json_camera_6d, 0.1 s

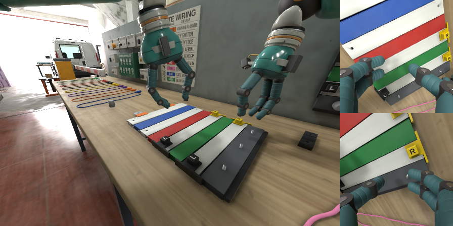R 206 -5 312, -22 92 32, 91 8 39, 36, tips 0 -27 146, 12 26 147, -12 26 146. L 13 -40 313, 27 85 45, 92 -36 13, 37, tips 0 28 146, 12 -26 146, -12 -27 147. Base. Head 0 24. Camera 1057, 0 -91 -41
{"right": {"position": [0.206, -0.005, 0.312], "rotation": [-0.337, -0.381, 0.861, 0.915, 0.083, 0.395], "gripper": 0.036, "thumb": [0.000, -0.027, 0.146], "index": [0.012, 0.026, 0.147], "middle": [-0.012, 0.026, 0.146]}, "left": {"position": [0.013, -0.040, 0.313], "rotation": [-0.270, -0.387, 0.882, 0.925, -0.359, 0.125], "gripper": 0.037, "thumb": [0.000, 0.028, 0.146], "index": [0.012, -0.026, 0.146], "middle": [-0.012, -0.027, 0.147]}, "base": [0.000, 0.000, 0.000], "head": [-0.002, 0.417]}

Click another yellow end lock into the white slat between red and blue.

{"right": {"position": [0.210, 0.002, 0.296], "rotation": [-0.284, -0.382, 0.879, 0.924, 0.135, 0.358], "gripper": 0.037, "thumb": [0.000, -0.028, 0.146], "index": [0.012, 0.026, 0.147], "middle": [-0.012, 0.026, 0.146]}, "left": {"position": [0.013, -0.039, 0.313], "rotation": [-0.270, -0.386, 0.882, 0.925, -0.359, 0.126], "gripper": 0.038, "thumb": [0.000, 0.028, 0.145], "index": [0.012, -0.026, 0.146], "middle": [-0.012, -0.026, 0.147]}, "base": [0.000, 0.000, 0.000], "head": [-0.005, 0.417]}
